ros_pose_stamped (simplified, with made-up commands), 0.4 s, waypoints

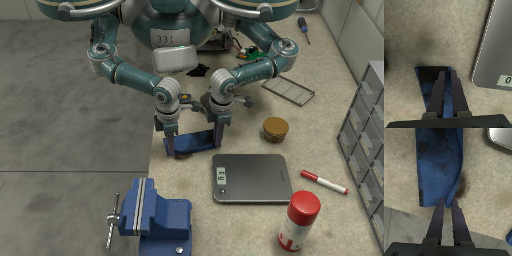R 380 3 922, 0 0 -100, 97 24 0, 13. L 346 149 923, 1 -2 -100, 97 24 0, 11. Camera 1106 71 1735, -71 0 -71, -1 100 0
right_pose: {position: {x: 0.3801, y: 0.0034, z: 0.9221}, orientation: {x: -0.617, y: -0.787, z: 0.001, w: 0.001}}
right_gripper: {position: 0.0133}
left_pose: {position: {x: 0.3457, y: 0.1485, z: 0.9226}, orientation: {x: 0.616, y: 0.787, z: -0.006, w: 0.011}}
left_gripper: {position: 0.0106}

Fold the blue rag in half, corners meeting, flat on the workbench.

right_pose: {position: {x: 0.3842, y: 0.0045, z: 0.9252}, orientation: {x: -0.616, y: -0.787, z: 0.000, w: 0.001}}
right_gripper: {position: 0.0260}
left_pose: {position: {x: 0.3491, y: 0.1499, z: 0.9258}, orientation: {x: 0.616, y: 0.787, z: -0.006, w: 0.010}}
left_gripper: {position: 0.0272}
